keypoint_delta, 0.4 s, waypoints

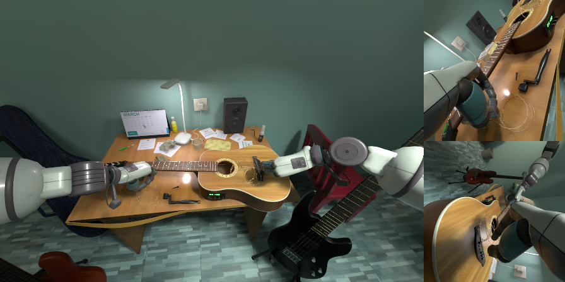R 232 482 416, -24 70 67, -94 0 -34, 4, tips 21 41 153, 24 76 155, 9 55 93. L -279 562 381, -8 98 18, -56 10 -82, 0, tips 24 -49 134, 28 -67 135, 9 -55 81. Base. Head -6 40. Camera 635, 0 65 76, 100 0 0

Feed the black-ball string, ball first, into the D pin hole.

R501500499504500501495500498t500499500i500501499m500500500 L502406496499500500499500500t501497498i501503498m500500500 B500500500 E496500
